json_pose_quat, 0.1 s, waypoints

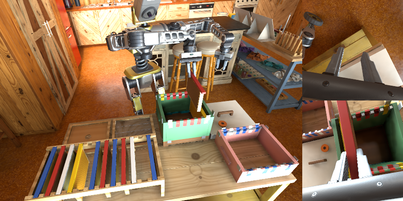R 475 56 354, 51 -20 -84, -37 -93 0, 18. L 350 439 241, -1 1 -100, 92 39 0, 36. Base. Camera 1086 -512 821, -70 36 -62, 48 88 -4
{"right": {"position": [0.475, 0.056, 0.354], "rotation": [0.053, 0.941, -0.179, 0.281], "gripper": 0.018}, "left": {"position": [0.350, 0.439, 0.241], "rotation": [0.006, -0.553, -0.833, -0.003], "gripper": 0.036}, "base": [0.000, 0.000, 0.000]}

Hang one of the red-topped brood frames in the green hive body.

{"right": {"position": [0.475, 0.056, 0.304], "rotation": [0.053, 0.941, -0.175, 0.284], "gripper": 0.000}, "left": {"position": [0.350, 0.438, 0.241]}, "base": [0.000, 0.000, 0.001]}
